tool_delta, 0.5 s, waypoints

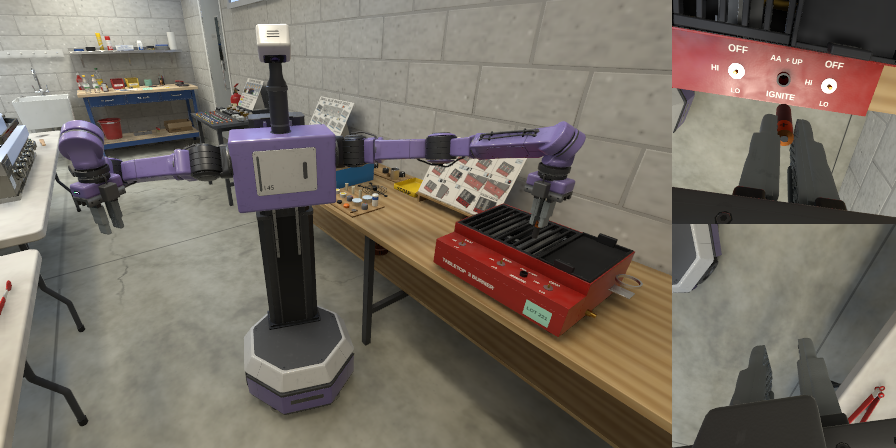R -562 395 762, 0 100 0, -37 0 -93, 24. L 532 421 818, 0 100 -1, 54 -1 -84, 13. Base. Camera 710, -1 46 89, 100 1 0

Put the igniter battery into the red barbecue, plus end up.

R500499499500500500500 L500499588500500500496 B500500500
